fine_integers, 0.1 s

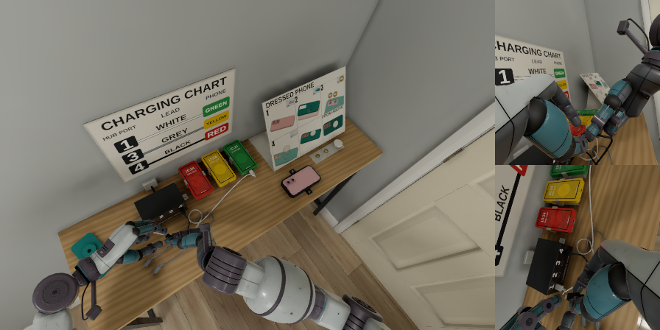R 725 24 135, 59 68 -43, 24 -66 -71, 0, tips 21 44 153, 24 72 155, 9 55 79. L 744 59 155, -8 -70 -71, -50 64 -58, 9, tips 21 -37 153, 24 -78 155, 9 -55 89. Base. Camera 476 12 926, 38 -35 -86, -56 -83 9
72462,2437,13478,-21307,527,-8546,0,2070,4440,15300,2410,7238,15472,904,5526,7923,74408,5908,15476,6566,-25955,10339,937,2148,-3673,15341,2352,-7833,15492,894,-5467,8907,0,0,0

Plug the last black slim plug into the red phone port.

71162,418,15321,-21983,801,-9430,0,2227,5657,14933,2580,6036,15087,904,5525,7908,74531,7415,16776,6572,-25941,10332,854,2148,-3704,15340,2343,-7833,15489,894,-5466,9143,-5,11,3
